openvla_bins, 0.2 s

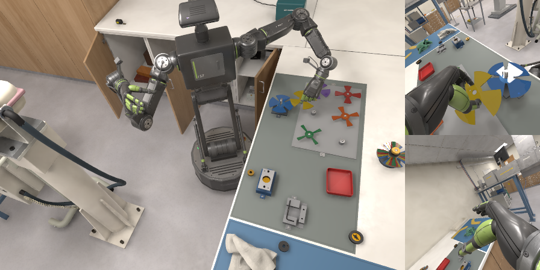R -218 -146 1132, 96 26 -10, -24 56 -79, 96, tips 15 -12 123, 21 106 124, 4 106 125, -13 107 122, -28 104 102. L 544 -193 1523, -6 48 87, 53 -73 44, 23, tips 15 -20 124, 15 -71 125, 6 -45 63, -10 -43 56, -22 -42 51. Base. Camera 1280, -15 -59 -79

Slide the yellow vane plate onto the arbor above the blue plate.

128 128 128 128 128 128 255 128 128 128 128 128 128 128 128 128 128 128 128 128 128 128 109 123 133 132 143 150 20 128 128 128 128 128 128 128 128 128 128 128 128 128 128 128 128 128 128
